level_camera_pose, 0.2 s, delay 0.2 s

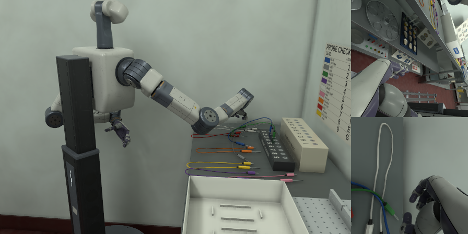R 373 530 1606, 51 77 37, -58 0 81, 11, tips 17 29 107, 18 65 108, 6 44 74, -10 41 66, -21 39 59. L -299 576 1449, -24 4 -97, -87 -46 20, 96, tips 15 12 123, 21 -106 124, 4 -106 125, -13 -107 122, -28 -104 102. Base. Camera 591, 0 31 95, 100 -1 0
R593633652551577537442500581011t500500500i500500500m500500500r500500500l500500500 L425644612476504403413454520096t500500500i500500500m500500500r500500500l500500500 B500500500

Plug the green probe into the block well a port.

R593636652551577539439500580011m500499500l500500499
